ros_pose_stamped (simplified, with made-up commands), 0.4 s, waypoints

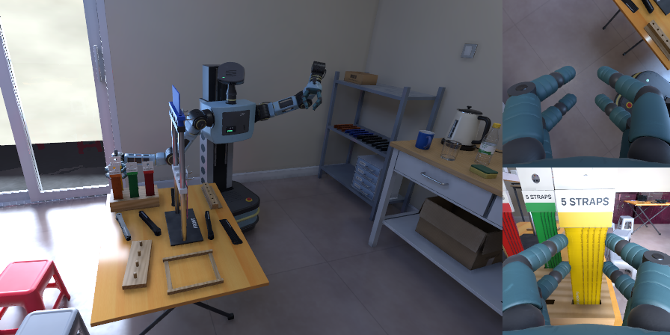R 90 -698 607, 96 -27 3, -27 -96 0, 37, tips 18 -27 131, 19 26 131, -19 26 131, -19 -27 131. L 488 223 972, 33 -44 -84, -80 -60 0, 22, tips 19 19 131, 19 -19 131, -19 -20 131, -19 19 130. Base. Camera 1593 -991 1303, -73 56 -40, 58 81 6
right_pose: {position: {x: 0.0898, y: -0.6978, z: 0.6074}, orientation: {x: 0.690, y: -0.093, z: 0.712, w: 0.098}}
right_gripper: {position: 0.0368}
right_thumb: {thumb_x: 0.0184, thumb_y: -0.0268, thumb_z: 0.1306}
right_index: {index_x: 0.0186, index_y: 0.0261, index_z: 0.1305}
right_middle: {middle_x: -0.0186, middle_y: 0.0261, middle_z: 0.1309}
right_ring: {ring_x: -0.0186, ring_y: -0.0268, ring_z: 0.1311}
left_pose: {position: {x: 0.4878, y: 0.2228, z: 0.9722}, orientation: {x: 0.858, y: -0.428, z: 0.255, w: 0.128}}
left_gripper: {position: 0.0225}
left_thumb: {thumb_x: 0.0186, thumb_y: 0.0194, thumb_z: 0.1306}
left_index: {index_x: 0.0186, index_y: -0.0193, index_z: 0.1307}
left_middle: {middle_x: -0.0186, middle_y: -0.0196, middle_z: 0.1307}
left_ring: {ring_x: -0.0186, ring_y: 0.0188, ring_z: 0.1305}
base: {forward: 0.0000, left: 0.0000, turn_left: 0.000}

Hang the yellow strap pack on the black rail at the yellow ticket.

right_pose: {position: {x: 0.0895, y: -0.6976, z: 0.6251}, orientation: {x: 0.690, y: -0.093, z: 0.712, w: 0.098}}
right_gripper: {position: 0.0207}
right_thumb: {thumb_x: 0.0184, thumb_y: -0.0029, thumb_z: 0.1211}
right_index: {index_x: 0.0186, index_y: -0.0102, index_z: 0.1128}
right_middle: {middle_x: -0.0186, middle_y: -0.0103, middle_z: 0.1130}
right_ring: {ring_x: -0.0186, ring_y: 0.0109, ring_z: 0.1123}
left_pose: {position: {x: 0.4877, y: 0.2229, z: 0.9722}, orientation: {x: 0.857, y: -0.428, z: 0.256, w: 0.129}}
left_gripper: {position: 0.0229}
left_thumb: {thumb_x: 0.0187, thumb_y: 0.0197, thumb_z: 0.1304}
left_index: {index_x: 0.0186, index_y: -0.0201, index_z: 0.1310}
left_middle: {middle_x: -0.0186, middle_y: -0.0195, middle_z: 0.1308}
left_ring: {ring_x: -0.0186, ring_y: 0.0188, ring_z: 0.1304}
base: {forward: 0.0000, left: 0.0001, turn_left: 0.000}
